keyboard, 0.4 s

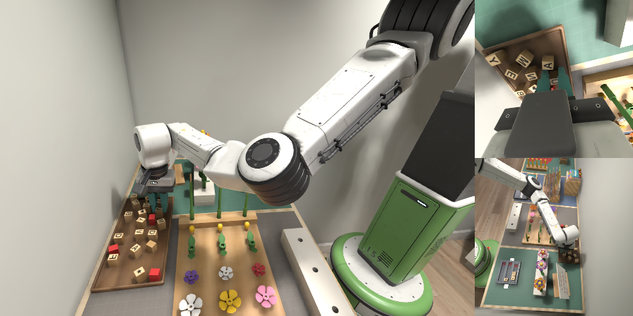R -196 473 501, 0 100 0, 100 0 9, 19. Base. Camera 508, 4 49 87, 100 -8 0

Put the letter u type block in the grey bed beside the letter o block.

> r13 x6
